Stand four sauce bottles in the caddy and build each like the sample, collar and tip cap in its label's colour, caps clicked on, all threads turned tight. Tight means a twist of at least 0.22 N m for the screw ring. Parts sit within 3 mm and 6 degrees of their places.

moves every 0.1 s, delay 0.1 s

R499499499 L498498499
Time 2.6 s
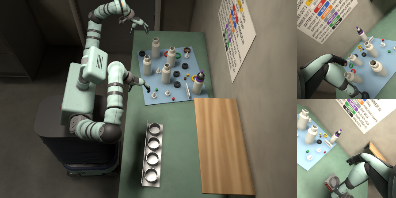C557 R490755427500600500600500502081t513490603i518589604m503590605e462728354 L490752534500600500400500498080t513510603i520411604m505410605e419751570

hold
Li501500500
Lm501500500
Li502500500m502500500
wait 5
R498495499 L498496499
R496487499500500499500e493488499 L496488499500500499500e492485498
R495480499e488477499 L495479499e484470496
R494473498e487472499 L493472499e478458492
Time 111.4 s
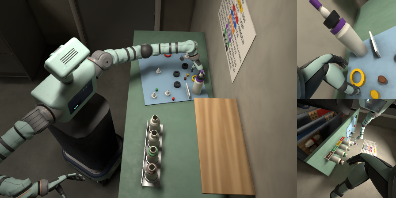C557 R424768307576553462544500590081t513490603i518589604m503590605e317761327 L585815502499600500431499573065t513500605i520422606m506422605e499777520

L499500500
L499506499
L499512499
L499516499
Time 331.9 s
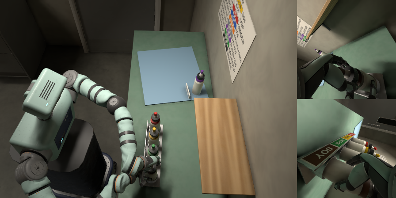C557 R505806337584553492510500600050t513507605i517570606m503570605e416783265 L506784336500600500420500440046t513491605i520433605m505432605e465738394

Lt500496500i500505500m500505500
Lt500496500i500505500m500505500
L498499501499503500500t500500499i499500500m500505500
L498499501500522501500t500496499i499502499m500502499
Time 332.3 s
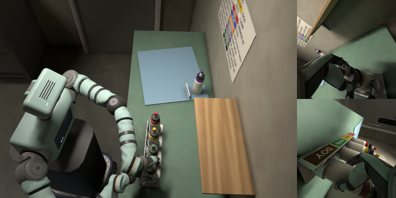C557 R505806337584553492510500600050t513507605i517570606m503569605e416783265 L506784336500600500416500446040t513489604i520436605m505437606e465738395

L499499502500542501500t501485498i499507499m500506498e526516540
L500499503499550500500t501475495i499512498m500510497
L500499503499551500500t501474494i499513497m500511496
L499499501499552500500t501474494i499514497m500513496
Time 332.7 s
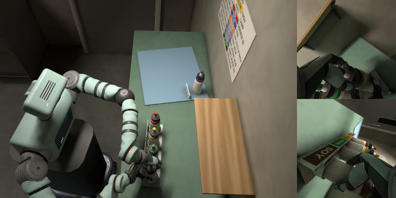C557 R505806337584553492510500600050t513507605i517570606m503570605e417783265 L506785336499600500400499509037t513487604i520437605m505437605e476746413

L498498501499552500500
L499499501500552500500
L500499502500552500500t501474493
L500499502499552501500
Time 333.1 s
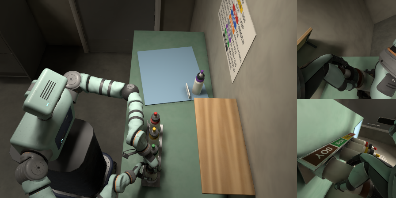C557 R505806337584553492510500600050t512507605i517570606m503570605e416783265 L505785336500600501437499577036t513487604i521438605m506438605e479756426

L500499501499552501500
L500499501499552500500
L499499501499552500500
L499499501499551501500
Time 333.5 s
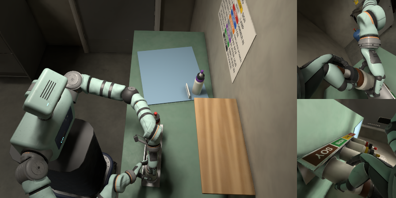C557 R505806337584553492510500600050t512507605i517570606m503570605e416783265 L506785336500600500511500599036t513486604i521438605m506437605e478761421

L499499500500548500500
L497499500500531499500
L496498501500511500500
hold
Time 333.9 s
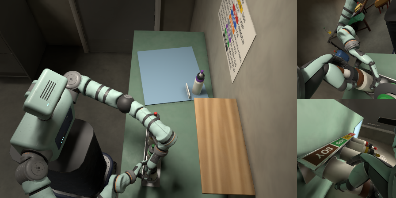C557 R505806337584553492510500600050t512507605i517570606m503570605e416783265 L506785336499600500555501583036t513486604i521438605m506437605e473755407

hold
L499498502500500499500t500479496i498511498m500511497
R499498501 Lt500492499i499504499m500504499
L498499501500500499500t500501500i500499500m500499500
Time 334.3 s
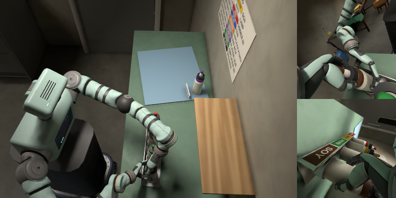C557 R505806337584553492510500600050t512507605i517570606m503570605e416783265 L506785336500600500555500583037t513487604i521438605m506437605e473755407

L498499501500496499500t500501500m500499500
L499498502500479500500t500501500i500498500m500498500
L499498503500460500500t500502500i500498500m500498500
L499499503499451500500t500504500i500495500m500495500
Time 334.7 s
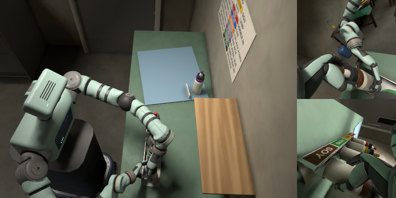C557 R505806337584553492509500600050t512507605i517570606m503570605e417783265 L506785336501600502517498599043t513490604i521434605m506434605e477759417

L498499502498449500500i500494500m500495500
L498498501498448500500t500502500i499496500
L498498500499448500500
L498499500499449500500t500499500
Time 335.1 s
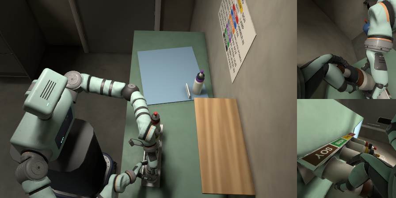C557 R505806337584553492510500600050t512507605i517570606m503570605e416783265 L506785336501600501449500586050t513492604i520430605m506430605e479756427

L498498501499448500500
L499498501499448500500
L499498500499448500500
L498498500500448500500
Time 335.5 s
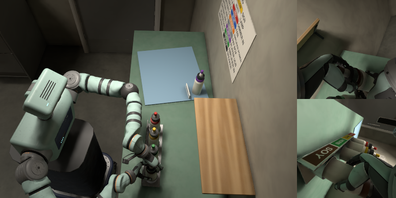C557 R505806337584553492510500600050t512507605i517570606m503570605e416783265 L506785336500600499403500524049t513491604i520430605m506430605e477746417

L498498501501448500500
L498497501501448500500
L498497501500450500500
L498497502500468500500
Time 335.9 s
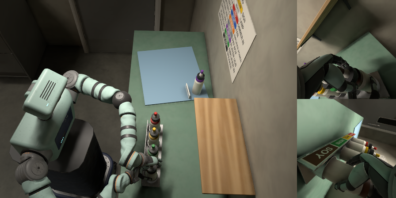C557 R505806337584553492510500600050t512507605i517570606m503570605e417783265 L506785336500600500414500449049t513491604i520430605m506430605e467739397

L498497502500488500500
hold
L498499502
Lt500498500i500502500m500502500
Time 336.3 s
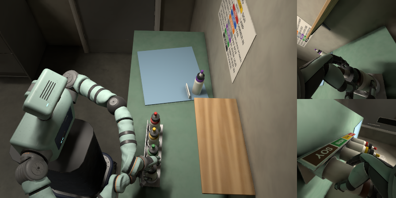C557 R505806337584553492510500600050t512507605i517570606m503570605e417783265 L506785336500600500420500440049t513491604i520430605m506430605e465738394

Lt500495500i500505500m500505500
L498499501501500500500t500495500m500505500
Lt500495500i500505500m500505500
Lt500496500i500505500m500505500
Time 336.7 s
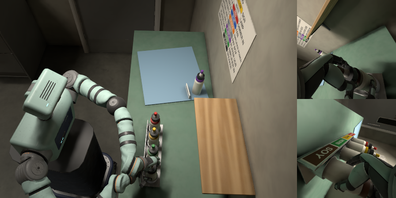C557 R505806337584553492510500600050t512507605i517570606m503570605e417783265 L506785336500600501420501440040t513488605i520435605m506434606e464739394

Lt500501500i500505500m500500499
L498498502500503500500t501492499i500503500m500504499
L498499502500520501500t501481497i499507499m500508498
L499499502500540501500t502472493i499511498m499512497
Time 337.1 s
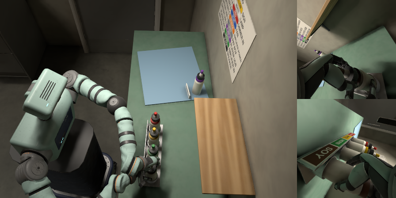C557 R505806337584553492510500600050t513507605i517570606m503570605e417783265 L505785336500600501413500451038t513486605i520436606m506436605e467739398

L499499502499550500500t501474493i499512497
L499499502499552500500t501474493i498514497m500514496
L499499502500552501500
L499499502500552501500
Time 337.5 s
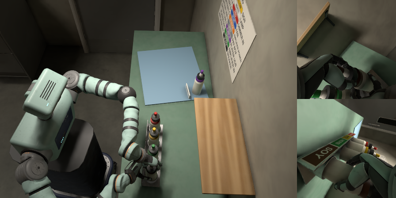C557 R505806337584553492510500600050t513507605i517570606m503570605e417783265 L505785336500600501404499526036t513485605i520436605m505436605e477747417

L499499501499553500500
L500499501499553500500
L500499502500552501500
L500499502500552501500
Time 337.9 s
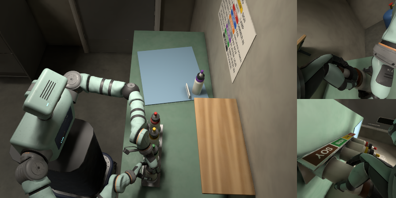C557 R505806337584553492510500600050t513507605i517570606m503570605e416783265 L505785336500600502452499588036t513485605i520437605m505436605e479757427

L500499501499552501500
L499499501499552501500
L499499501499551501500
L499499500500549500500
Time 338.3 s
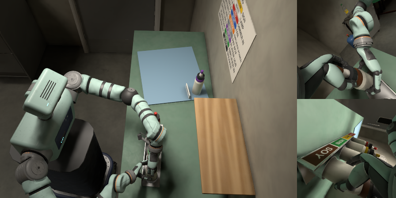C557 R505806337584553492510500600050t513507605i517570606m503570605e416783265 L506785336500600501529499596036t513485605i520437605m505436605e477759417

L498499500500533500500
L497499501500512500500
hold
Lt500474492i499514497
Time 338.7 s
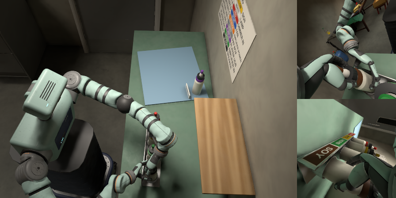C557 R505806337584553492510500600050t513507605i517570606m503569605e416783265 L506785336500600501556499583036t513485605i520437605m505436605e473754407

Lt500477494i499512497m500512497
L498498501499500500500t500490498i499505499m500505499
L498497501t501500500i499499500m500499500
Lt500501500i500498500
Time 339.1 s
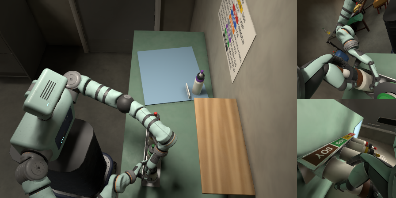C557 R505806337584553492510500600050t513507605i517570606m503570605e416783265 L506785336500600500556500583039t514487604i520436605m505435605e473754407

L498498502500499500500t500501500i500498500m500498500
L498498502500483500500t500501500i500498500m500498500
L499498502500463500500t500504500i500496500m500496500
L499499504499452500500t500505500i500495500m500496500
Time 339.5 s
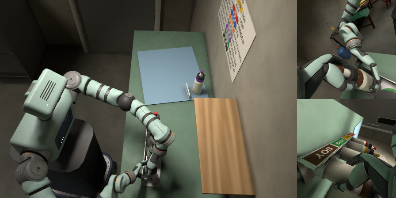C557 R505806337584553492509500600050t513507605i517570606m503570605e416783265 L506785336500600501531499595044t513489605i520433605m505433605e476758416

L498499503499449500500t500503500i500497500
L498498501499448500500t499501500
L498498500499448500500e502488510
L498498500499449500500
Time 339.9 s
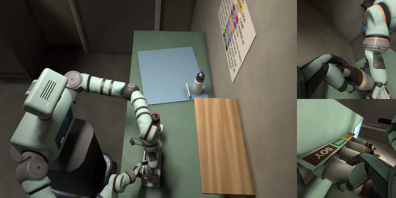C557 R505806337584553492510500600050t513507605i517570606m503570605e416783265 L506785336500600501453499588049t513492605i520430605m505430605e479756427

L498498500499449500500
L499499501500448500500
L499498501500448500500
L499498501500448500500
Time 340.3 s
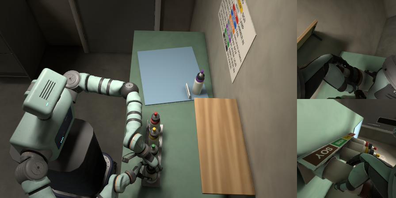C557 R505806337584553492510500600050t513507605i517570606m503570605e416783265 L506785336499600499404500529049t513492605i520430605m505430605e477746418

L499498501501448500500
L498497501501447500500
L498497501501448500500
L498497501501464499500
